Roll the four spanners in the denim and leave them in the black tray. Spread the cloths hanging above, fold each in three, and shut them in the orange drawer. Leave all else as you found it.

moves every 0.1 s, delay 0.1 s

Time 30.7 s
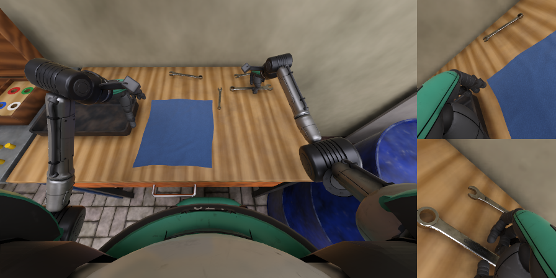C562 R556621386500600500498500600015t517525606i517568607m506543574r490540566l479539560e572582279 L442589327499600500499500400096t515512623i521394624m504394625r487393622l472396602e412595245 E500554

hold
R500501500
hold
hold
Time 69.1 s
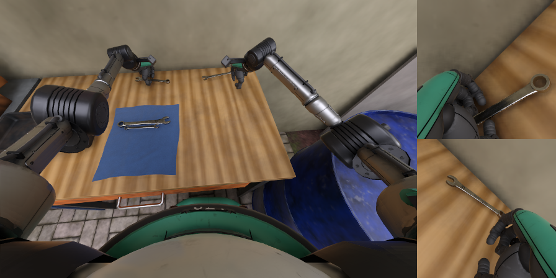C562 R532610380501600500480500598012t517528607i518566608m506543574r490540566l478539560e582570286 L428622405499600500490500401013t517473606i518434607m506457574r490459566l479460560e432558299 E500554

hold
Li499498501
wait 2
Lt500495500i500504501
hold
L500502499i500505501
L500502499t501500500i500505500
Lt500503500i501505500
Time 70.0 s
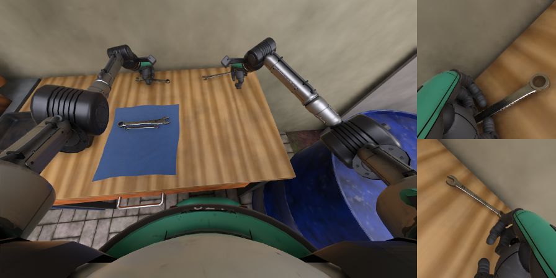C562 R532610380501600500480501598012t517528607i518566608m506543574r490540566l478539560e582570286 L428622405499600500490500401007t517469607i518438608m506457574r490459566l479460560e432558299 E500554

L500501499i501505500
Li501505500
Li500505500
Li500502500
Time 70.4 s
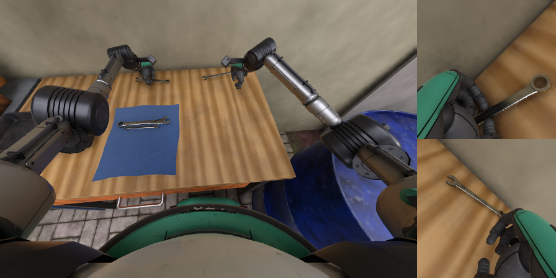C562 R532610380501600500480501598012t517528607i518566608m506543574r490540566l478539560e582570286 L428622405499600500490500401006t517471607i519444608m506457574r490459566l479460560e432558298 E500554

Lt500497499i500501499r500500499l500500499
Lt501494498i501502498m500500497r500500497l500500497
hold
Lt500498499m500500497r500500497l500500497
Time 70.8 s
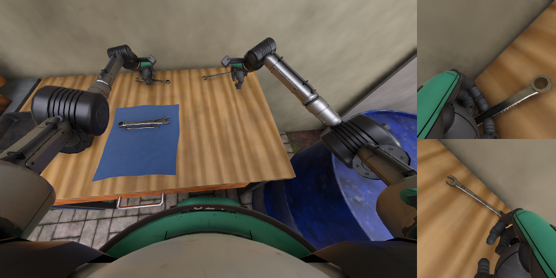C562 R532610380501600500480501598012t517528607i518566608m506543574r490540566l478539560e582570286 L428622405499600500490500401004t518469606i519444607m506457573r490459565l479460558e432559299 E500554

Lm500500497r500500497
Lm500500497l500500498
Lm500500497r500500497l500499498
hold
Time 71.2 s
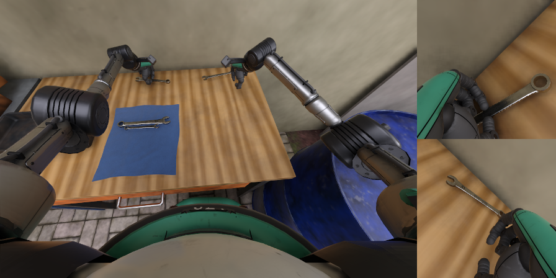C562 R532610380501600500480501598012t517528607i518566608m506543574r490540566l478539560e582570286 L428622404499600500490500401003t518469606i519444607m506457569r490460561l479460555e431559298 E500554

Li500503499m500499498r499499498l500499498
hold
L500498500
L500495500
L500492500t500498499i501506498m500500499r500499500
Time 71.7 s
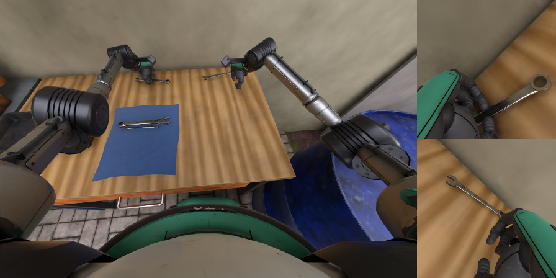C562 R532610380501600500480501598012t517528607i518566608m506543574r490540566l478539560e582570286 L428622404499600500490500401004t518468606i519444608m506456566r490459559l478459553e431559298 E500554

L500490500
L501489500t500496498m500500499r500499499
L501488500
L500489500m500499498r500499498l500499499
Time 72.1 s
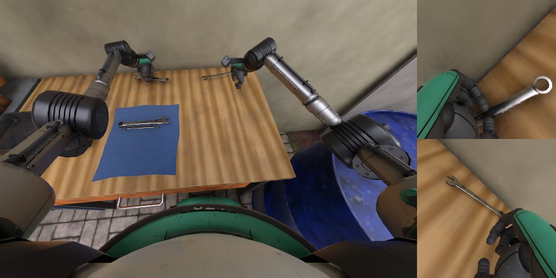C562 R532610380501600500480501598012t517528607i518566608m506543574r490540566l478539560e582570286 L428618404499600500490500401003t518468607i519445607m506456565r490458558l478459553e430561297 E500554

L500490500
L500492500
hold
hold
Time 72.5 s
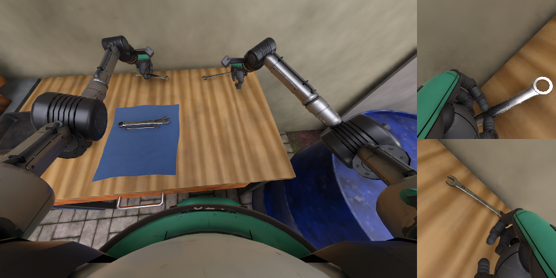C562 R532610380501600500480501598012t517528607i518566608m506543574r490540566l478539560e582570285 L428615404499600500490500401003t518468608i519445607m506455563r490457557l478458552e429561297 E500554

hold
L500498496
L501497491500499499500
L501498484
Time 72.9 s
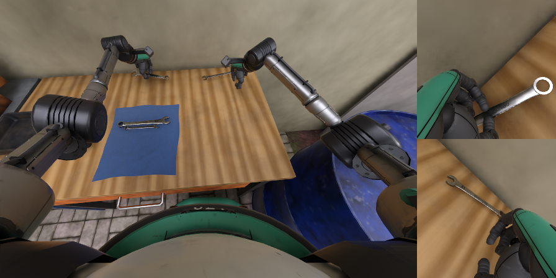C562 R532610380501600500480501598012t517528607i518566608m506543574r490540566l478539560e582570285 L428615403499600500490500401003t518468608i519445607m506455563r490457557l478458552e429562296 E500554

L502498481500499500500
L501498478500498500500
L502497476
L502497475499498499500
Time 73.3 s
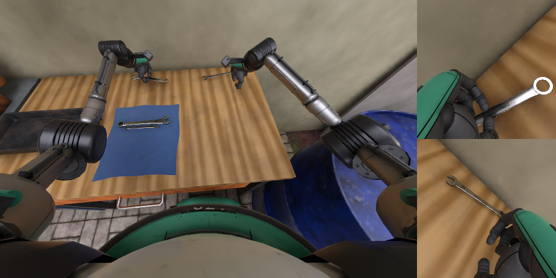C562 R532610380501600500480501598012t517528607i518566608m506543574r490540566l478539560e582570285 L428614395499600500492500400003t518468608i519445607m506455563r490457557l478458552e425573288 E500554

L503497475
L502498475500499500500
L502498475500498500500
L502498476
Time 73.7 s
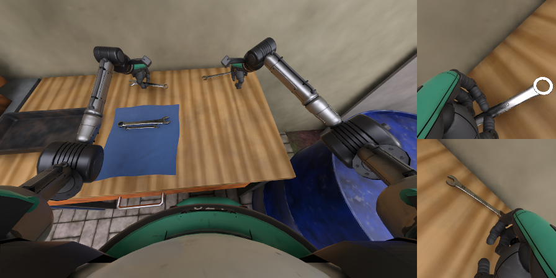C562 R532610380501600500480501598012t517528607i518566608m506543574r490540566l478539560e582570285 L429613385500600501495501400003t518468608i519445607m506455563r490457557l478458552e420581279 E500554

L502498476499498499500
L502499476
L502499475500498499500
L502499475500498500500
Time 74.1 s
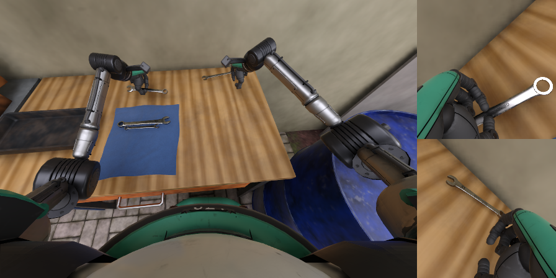C562 R532610380501600500480501598012t517528607i518566608m506543574r490540566l478539560e582570285 L430612375500600500497500400003t518468608i519445607m506455563r490457557l478458552e417586271 E500554

L502500475499498500500
L502500474
L502500473500498500500
L502500473500498500500
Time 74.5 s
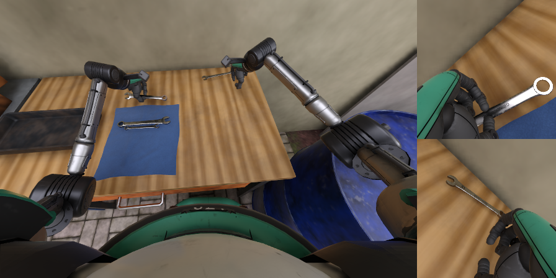C562 R532610380501600500480501598012t517528607i518566608m506543574r490540566l478539560e582570285 L431613364500600500500500400003t518468608i519445607m506455563r490457557l478458552e415591262 E500554

L502500473499498500500t499496496i500503499m500500499r500500499l500500499
L502500474
L503501474499498500500
L502501475500498500500
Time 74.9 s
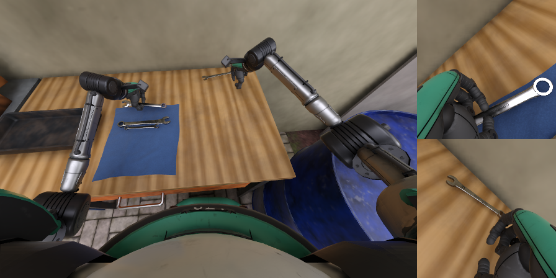C562 R532610380501600500480501598012t517528607i518566608m506543574r490540566l478539560e582570286 L431613353500600500503500400003t517467607i519445608m507455563r490457556l478458551e413594252 E500554

L502501476500498500500
L502501477
L502502479499498500500
L501504482
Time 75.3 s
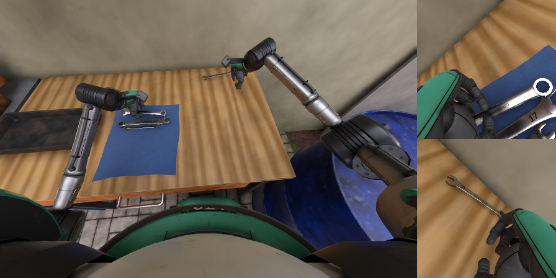C562 R532610380501600500480501598012t517528607i518566608m506543574r490540566l478539560e582570286 L432614343500600500505500400003t517467607i519445608m507455562r490457556l478458551e412595243 E500554

L501506486
L501508490
L501509493
L500506496
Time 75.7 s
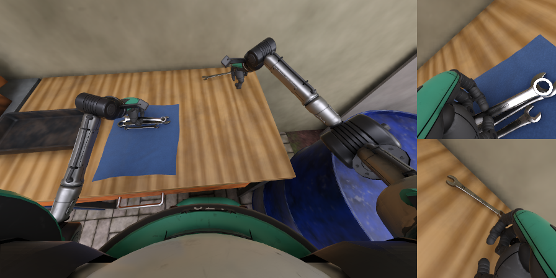C562 R532610380501600500480501598012t517528607i518566608m506543574r490540566l478539560e582570286 L432617338500600500507500400003t517467607i519445608m507455562r490457556l478458551e411596236 E500554

L500502498
hold
hold
L500501500500497500500
L500502500500495500500
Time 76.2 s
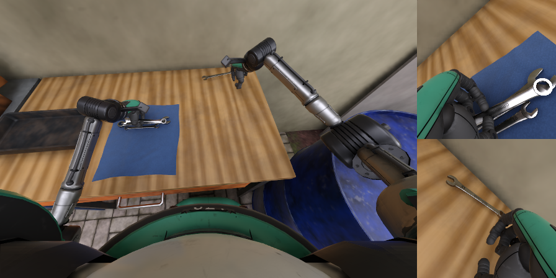C562 R532610380501600500480501598012t517528607i518566608m506543574r490540566l478539560e582570286 L433618337500600500506500400003t517467607i519445608m507455562r490457556l478458551e412596235 E500554

L501502500500495500500
L501501499500495500500
L500501499
hold
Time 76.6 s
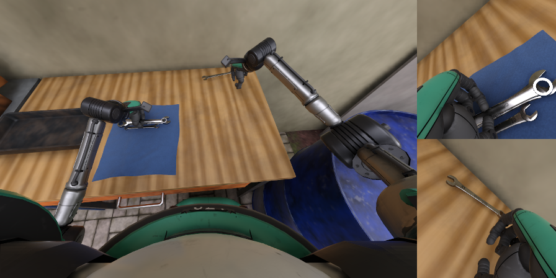C562 R532610380501600500480501598012t517528607i518566608m506543574r490540566l478539560e582570286 L433619337500600500514500401003t517467607i519445608m507455562r490457556l478458551e413597235 E500554

L500500500
hold
Lt500497497i500503499
Lt500499499i500501500
Lt500501500i500499500
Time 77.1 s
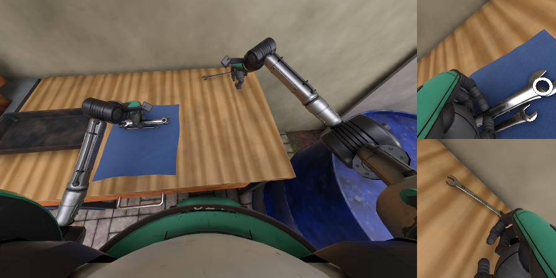C562 R532610380501600500480501598012t517528607i518566608m506543574r490540566l478539560e582570286 L433619337500600500514500401003t517467607i519444608m507455562r490457556l478458551e414597234 E500554

Lt500502500
Lt500502500i500498499
Lt500503500i500498500
Lt500505501i499492500m500501502r500501502l500501501
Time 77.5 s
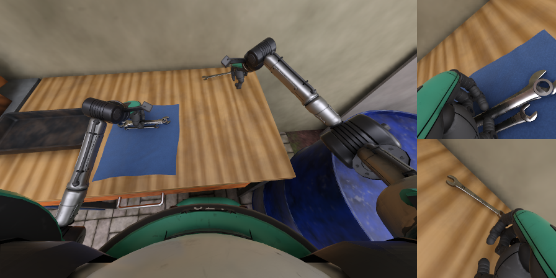C562 R532610380501600500480501598012t517528607i518566608m506543574r490540566l478539560e582570286 L433619337500600500514500401006t517469607i519443608m507455562r490457556l478458551e414597235 E500554

Lt500503499m500501507r500501504l501502504
Lt500500499m500502507l501503504
Lm500501507r500501506l501501505
Li500499500m500500505
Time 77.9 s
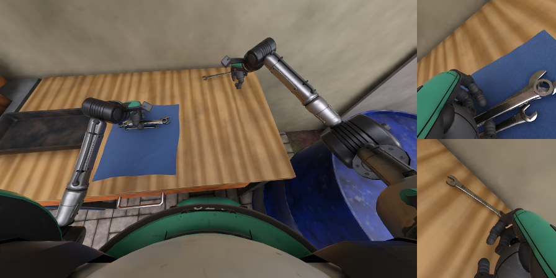C562 R532610380501600500480501598012t517528607i518566608m506543574r490540566l478539560e582570286 L433619337500600500514500401012t517473607i518435608m507456568r490458559l478460554e414597235 E500554

Lr500501505l500500503
Lr500500502
Lm500500501r500500502l500500502
hold
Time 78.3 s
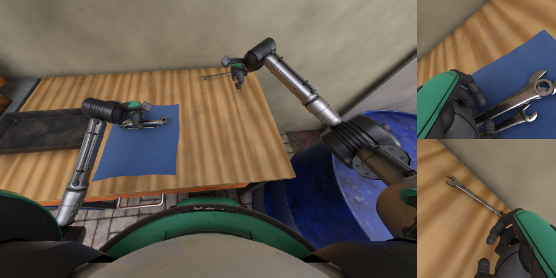C562 R532610380501600500480501598012t517528607i518566608m506543574r490540566l478539560e582570286 L433619337500600500514500401012t517472607i518434608m507457574r490459566l478461559e414597235 E500554

L500499500
L500493500
L499486500501501500500
L498479500501502500500
L497476499500503501500
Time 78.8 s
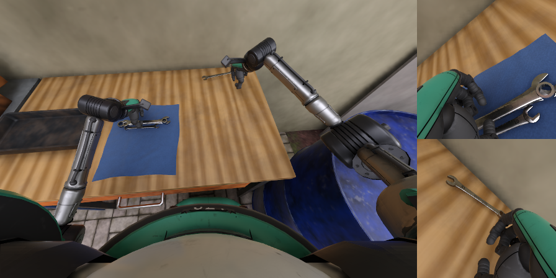C562 R532610380501600500480501598012t517528607i518566608m506543574r490540566l478539560e582570286 L432615337500600500514500401012t517472607i518434608m507457574r490459566l478461559e413597235 E500554

L492477500500504501500
L487481501500505500500
L481484501500505499500
L474486501500505500500
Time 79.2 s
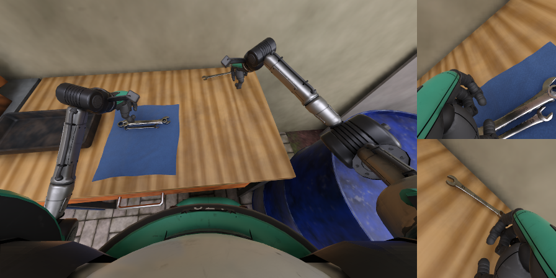C562 R532610380501600500480501598012t517528607i518566608m506543574r490540566l478539560e582570286 L429606337500600501507501400012t517472607i518434608m507457574r490459566l478461559e410595238 E500554

L467488502500505500500
L464491503500505500500
L468495502500504500500
L476498501500503500500
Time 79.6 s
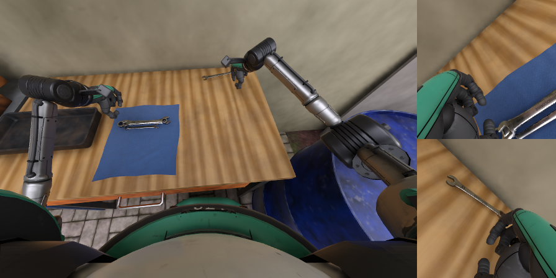C562 R532610380501600500480501598012t517528607i518566608m506543574r490540566l478539560e582570286 L415602338500600501500501400012t517472607i518434608m507457574r490459566l478461559e404591238 E500554

L487499500
hold
hold
hold
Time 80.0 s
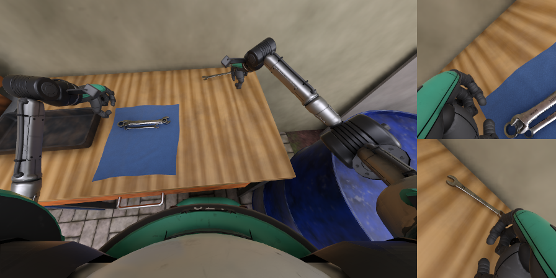C562 R532610380501600500480501598012t517528607i518566608m506543574r490540566l478539560e582570286 L410602338500600501498501400012t517472607i518434608m507457574r490459566l478461559e402590238 E500554

hold
B500500501
B500500511
B500500528
B500500544
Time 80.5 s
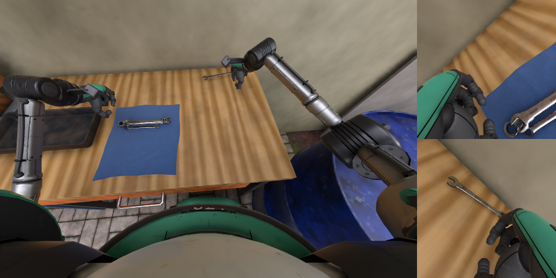C562 R532610380500600500480501598012t517528607i518566608m506543574r490540566l478539560e582570286 L410602338500600501498501400012t517472607i518434608m507457574r490459566l478461559e402590238 E500554

B500500553
B500500553
B500500543
B500500526
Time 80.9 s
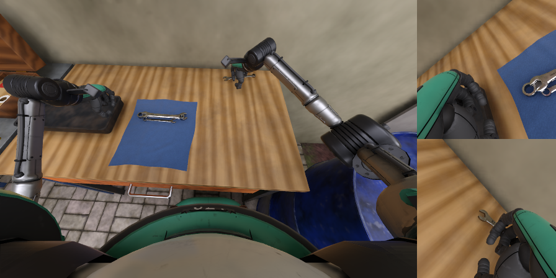C562 R532610380501600500480501598012t517528607i518566608m506543574r490540566l478539560e583570286 L411602338500600501498501400012t517472607i518434608m507457574r490459566l478461559e402590238 E500554

hold
hold
hold
hold
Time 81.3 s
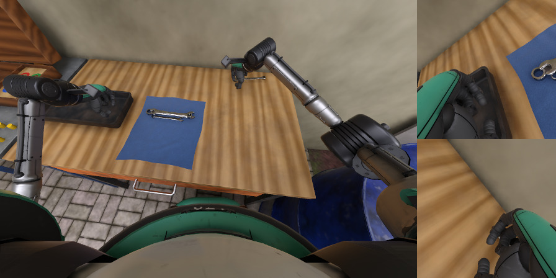C562 R532610380501600500480501598012t517528607i518566608m506543574r490540566l478539560e582570286 L410602338500600501498501400012t517472607i518434608m507457574r490459566l478461559e402590238 E500554

hold
R506500504
R512500509500501500500
R518499515500502500500
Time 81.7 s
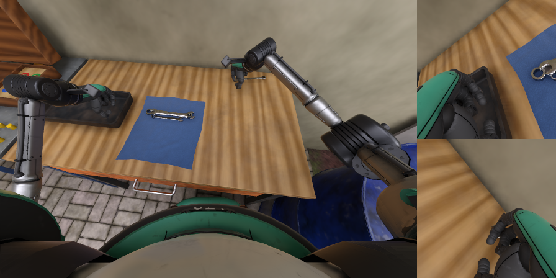C562 R532610380501600500480501598012t517528607i518566608m506543574r490540566l478539560e582570286 L411602338500600501498501400012t517472607i518434608m507457574r490459566l478461559e402590238 E500554

R520500518500503500500
R522501520501503500500
R523502521501503500500
R522502521501503500500
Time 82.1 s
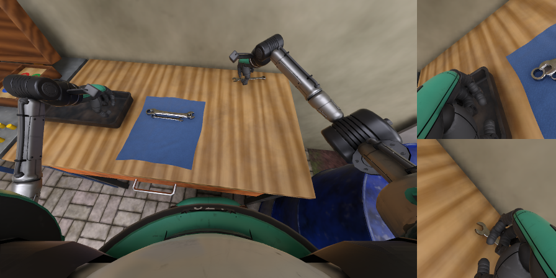C562 R541610387501600499483501599012t517528607i518566608m506543574r490540566l478539560e581568288 L410602338500600501498501400012t517472607i518434608m507457574r490459566l478461559e402590238 E500554

R520503520500504500500
R517504519500504500500
R514505518501503500500
R511510516501502500500
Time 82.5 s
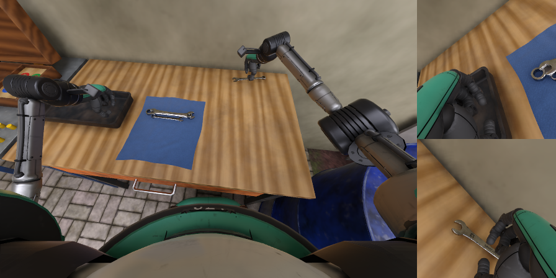C562 R549612396500600499488501599012t517528607i518566608m506543574r490540566l478539560e577564292 L410602338500600501498501400012t517472607i518434608m507457574r490459566l478461559e402590238 E500554

R509514514501502500500
R506515510
R504513507
R502508504500501499500
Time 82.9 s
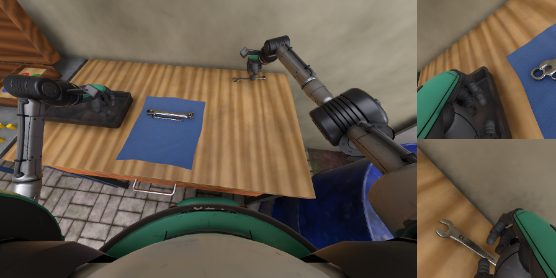C562 R553617402500600500491500600012t517528607i518566608m506543574r490540566l478539560e571561295 L410602338500600501498501400012t517472607i518434608m507457574r490459566l478461559e402590238 E500554

hold
hold
hold
R500501500
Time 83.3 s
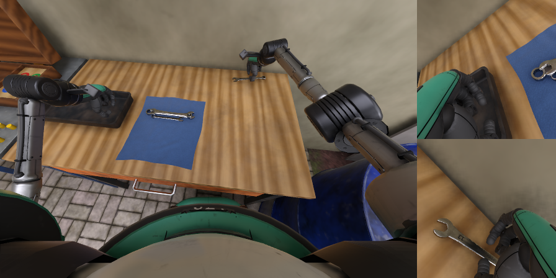C562 R553619403500600500492500600012t517528607i518566608m506543574r490540566l478539560e569560296 L410602338500600501498501400012t517472607i518434608m507457574r490459566l478461559e402590238 E500554

R500502501
R500504501
R500505502501501501500
R500505502
